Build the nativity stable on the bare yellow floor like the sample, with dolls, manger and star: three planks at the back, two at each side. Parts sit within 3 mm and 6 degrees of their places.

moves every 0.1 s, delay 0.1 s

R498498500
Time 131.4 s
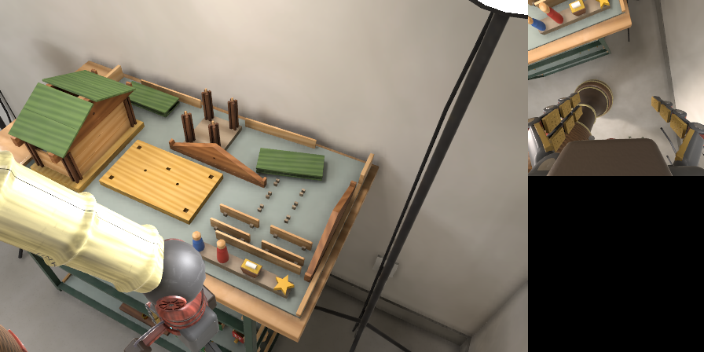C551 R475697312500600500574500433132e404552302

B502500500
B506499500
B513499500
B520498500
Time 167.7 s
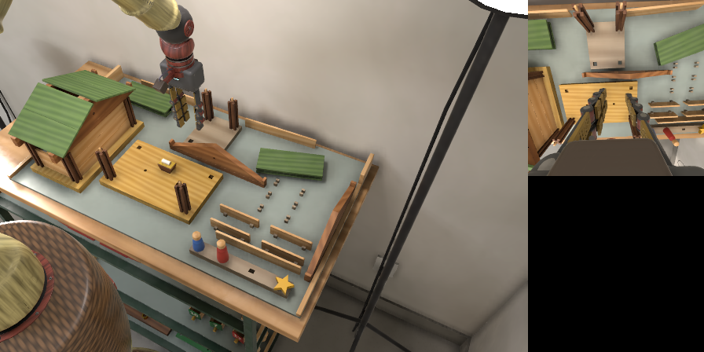C551 R454706466501600500590499456038e420564395

R505500561
R505501560
R505505557
R505508550
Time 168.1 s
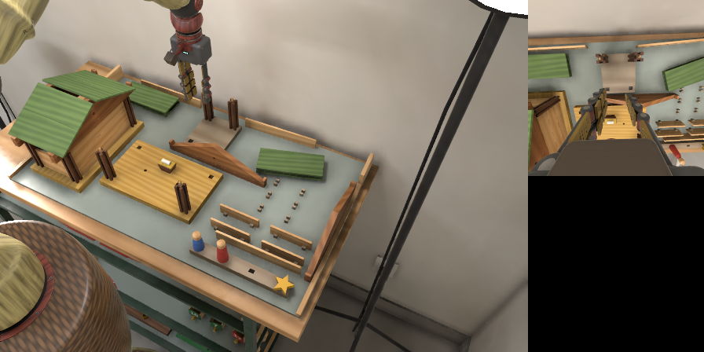C551 R456707492501600499590499456038e421577410

R504510540
R503509531
R502507520
R501504511
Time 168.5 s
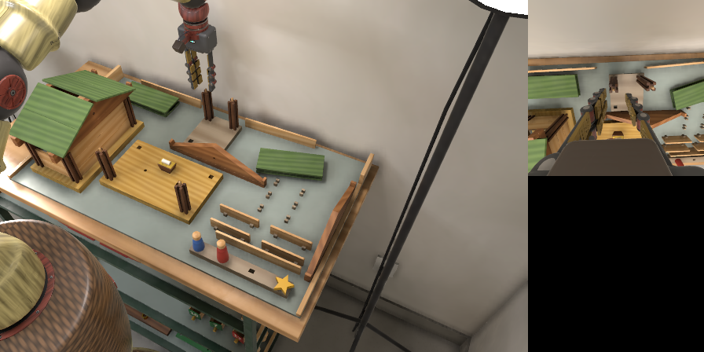C551 R457712509501600500590499456038e423592421

R501500504
R500499500501499501500
hold
hold
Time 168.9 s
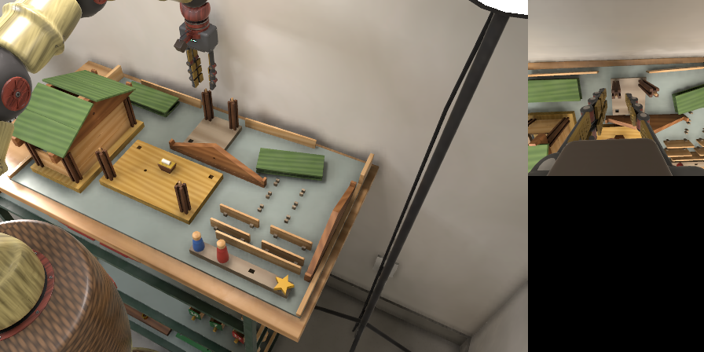C551 R458713511500600500590500457038e423595423

R501504499
R501511498501499501500
R500519498
R500523498
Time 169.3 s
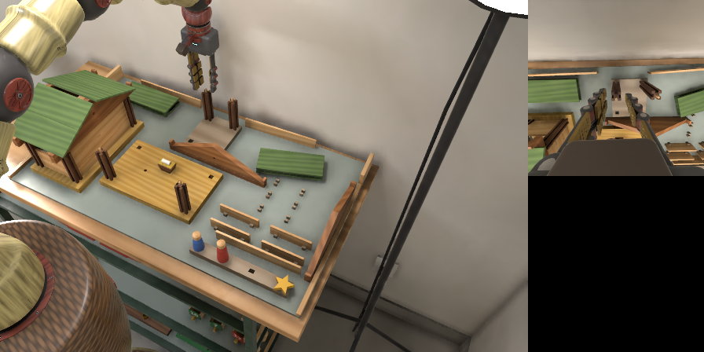C551 R458716511499600501591501458038e424597423

R500525498
R500524498
R500517498
R499511498
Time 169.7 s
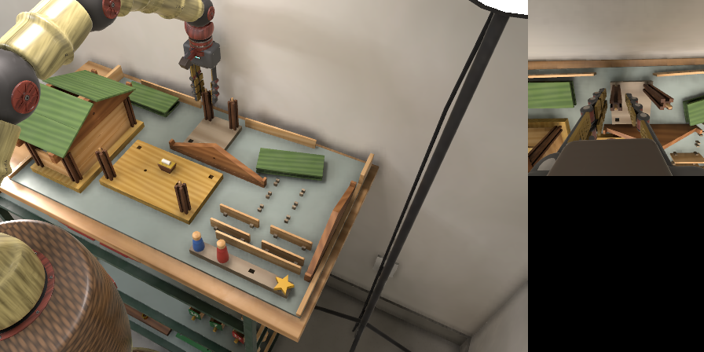C551 R458727511499600501591501458038e425603425

hold
hold
R500498498
hold
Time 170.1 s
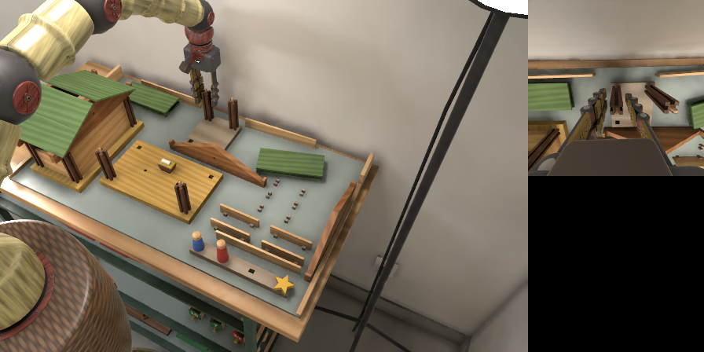C551 R458729511499600501591501458038e425605426

hold
hold
R500498498500500500462
hold
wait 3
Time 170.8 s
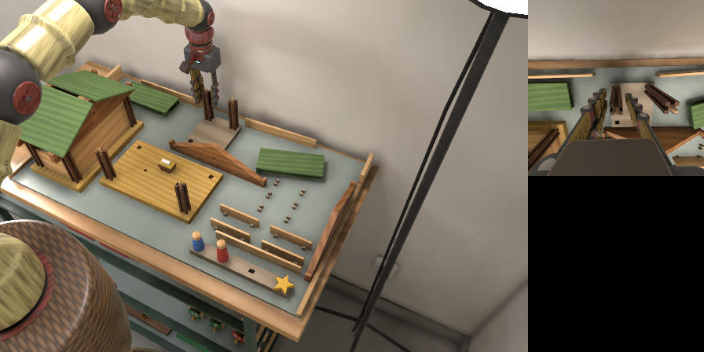C551 R458729511499600501591501458038e425605426

hold
hold
hold
hold
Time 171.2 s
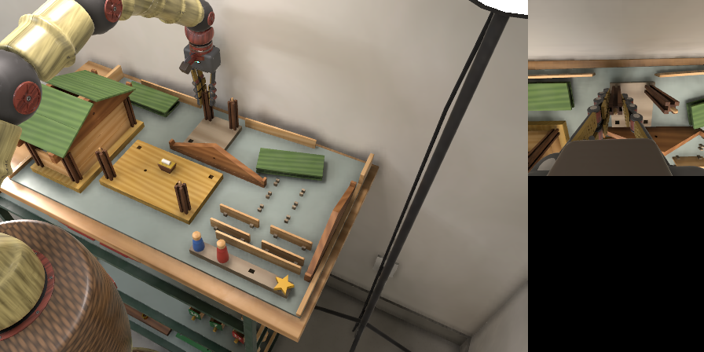C551 R458729511499600501591501458021e425605426

hold
R500494498
R500487498
R499475498
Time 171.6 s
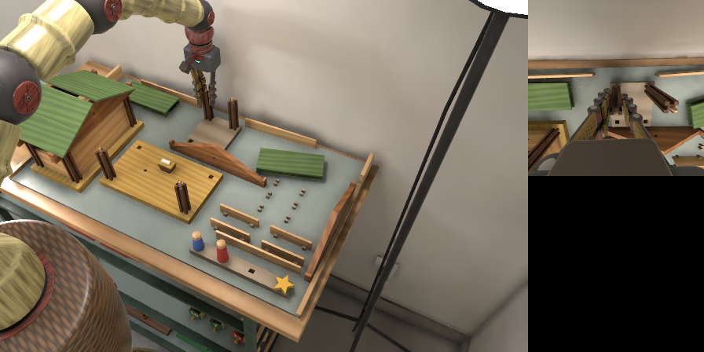C551 R458729511499600501591501458021e425605426

R497462497
R491451492
R481446486
R470448478
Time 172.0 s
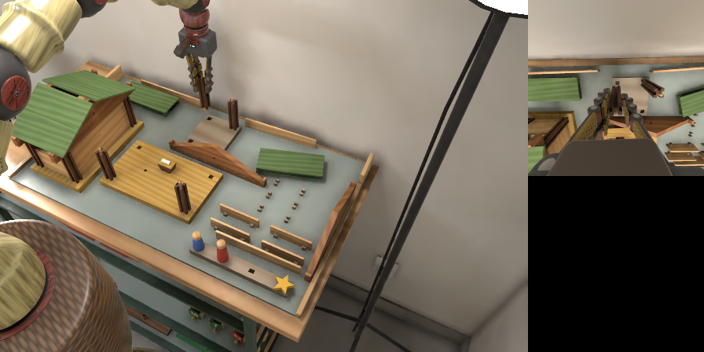C551 R456716510499600502591501458021e423595422

R459456471499501500500
R453469467
R450482465
R450492465
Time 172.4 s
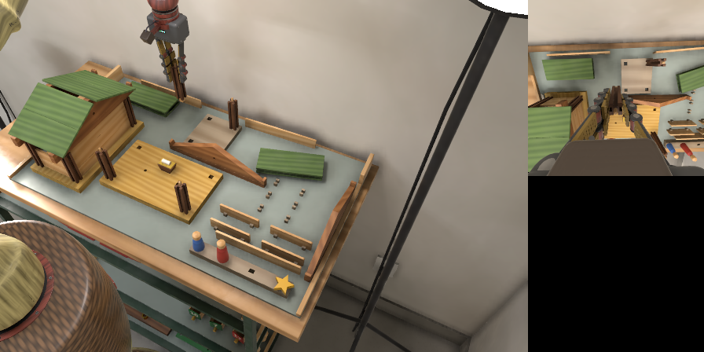C551 R439698498500600502590501457021e413575412

R450496465
R453498467
R458498471
R466500476499501500500
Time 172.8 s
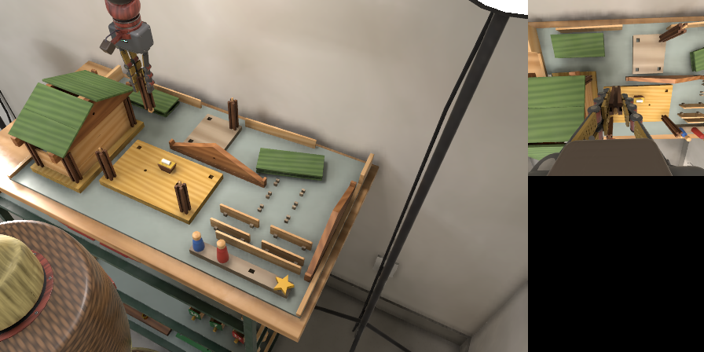C551 R419697485500600502590500457021e403564402

R474502481
R482511486
R490520492500500501500
R495532495
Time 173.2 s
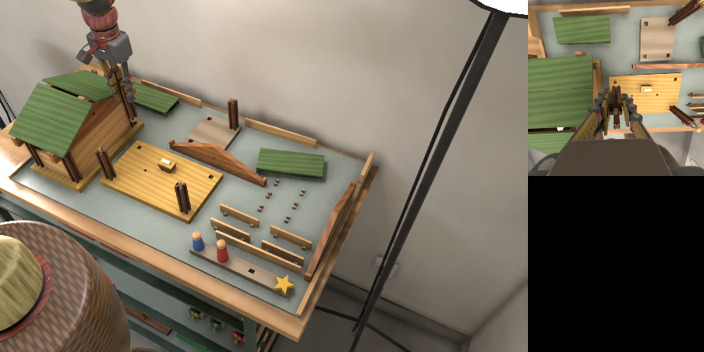C551 R409700478501600501590500456021e397561399

R498539497
R499539498
R500534498
R500525498
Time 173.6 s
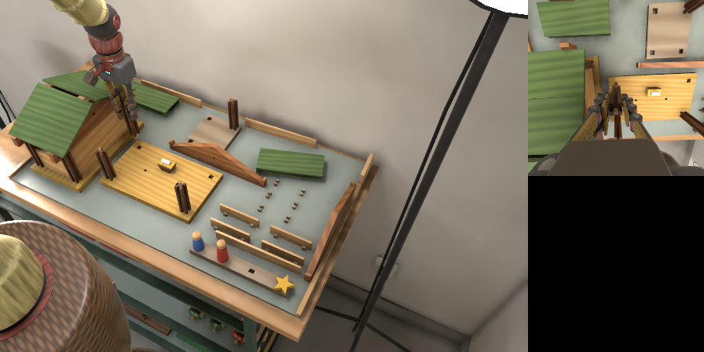C551 R408716478500600500590500456021e398569406

R500516498
R500507498
hold
hold
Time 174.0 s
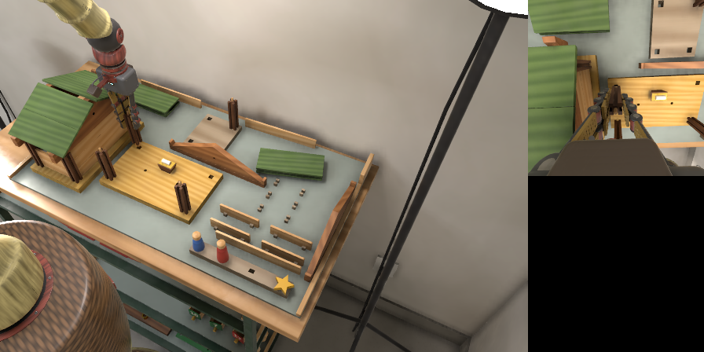C551 R408723478500600501590500456021e399573409

hold
R500501499501500501500
R501503500
R501504499
hold
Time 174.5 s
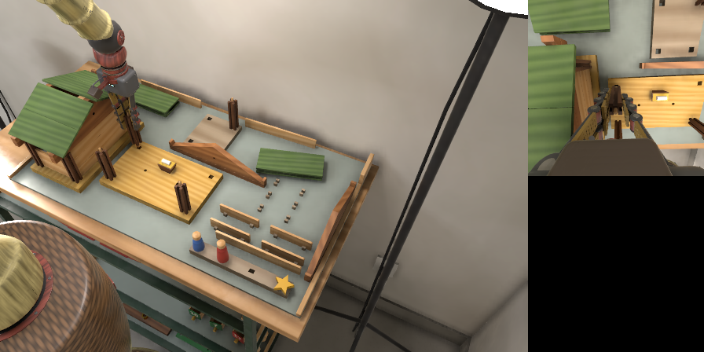C551 R408724478499600502590501456021e399574410

R500500498
hold
hold
hold
hold
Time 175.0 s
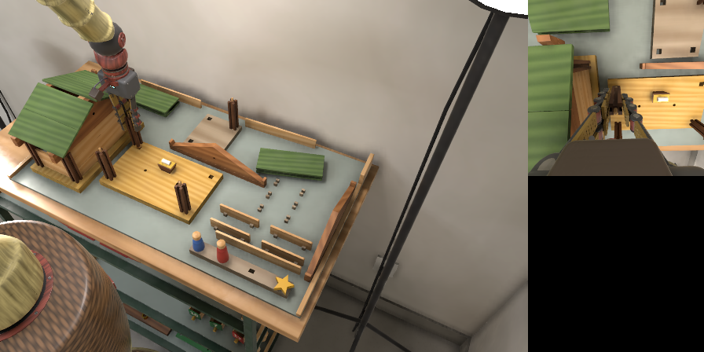C551 R408725478499600502590502456021e399575410

R500498499501499501500
R500499498
R501501498
R501502498
R500503499
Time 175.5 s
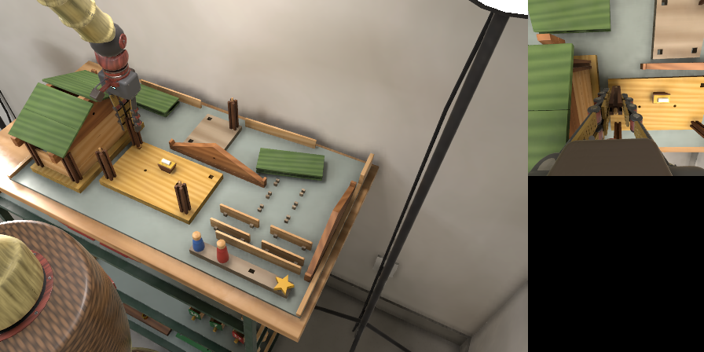C551 R408725478498600502590503457021e400575410

R500503499
R500503499
R500503498500500500500
R500503498
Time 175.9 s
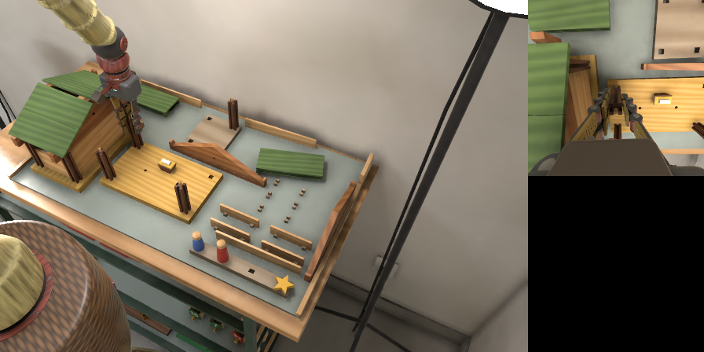C551 R408727478498600502590503457021e400576411

R500502498
hold
R500499499
hold
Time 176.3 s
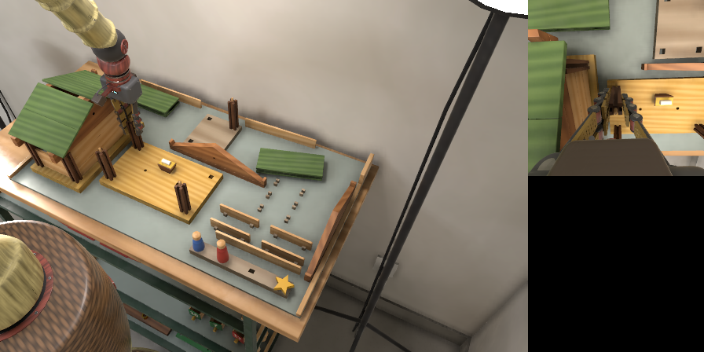C551 R408729478498600502590502457021e400577412

hold
R500499498500500500517
hold
hold
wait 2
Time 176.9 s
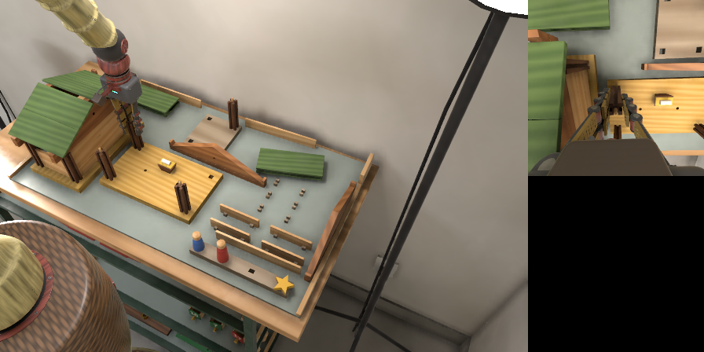C551 R408729478498600502590502457021e400577412

hold
hold
hold
hold
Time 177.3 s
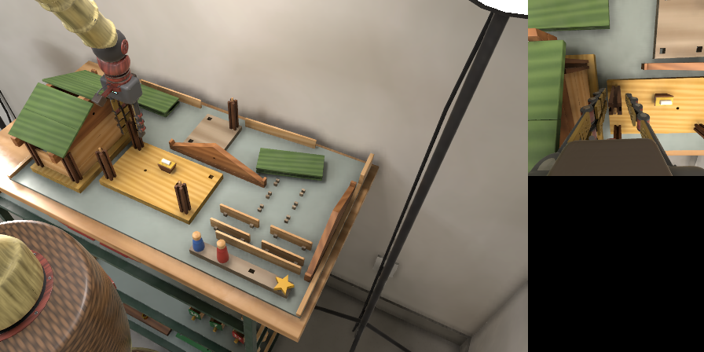C551 R408729478498600502590502457038e400577412

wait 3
R500490499
R500480499
R500464499
R500453497
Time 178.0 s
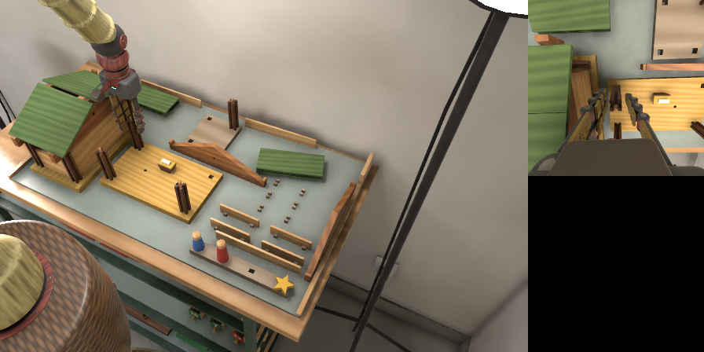C551 R408724478498600502590502457038e400575410

R500445498
R501445499
R506454501
R514467504
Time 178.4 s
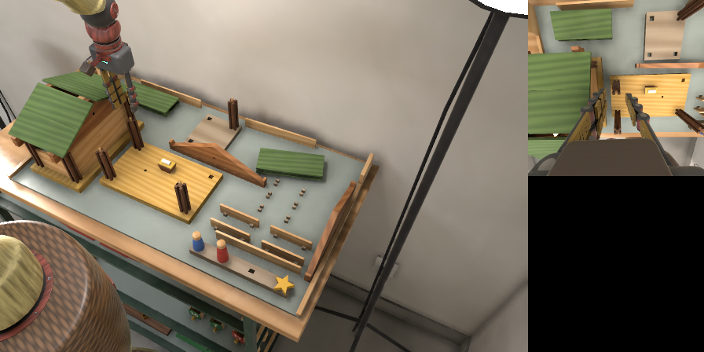C551 R408705478498600503590503457038e398564401

R528481509
R540492513
R552498515
R558498517
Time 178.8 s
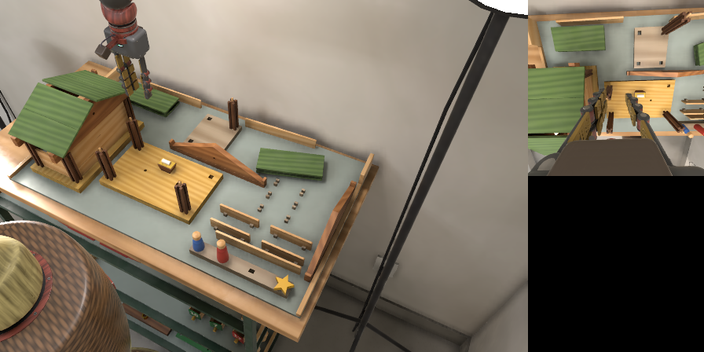C551 R419696481498600502590502457038e403562400

R561498518500501499500
R561499518
R560501518
R560503519
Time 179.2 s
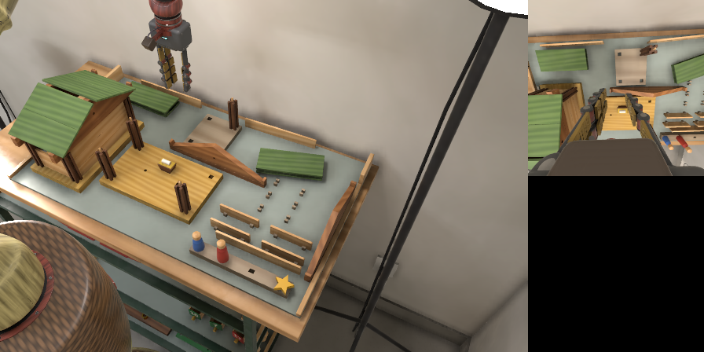C551 R447697490498600501590502456038e415570405

R557513518500500498500
R552523516
R542530513
R533530510
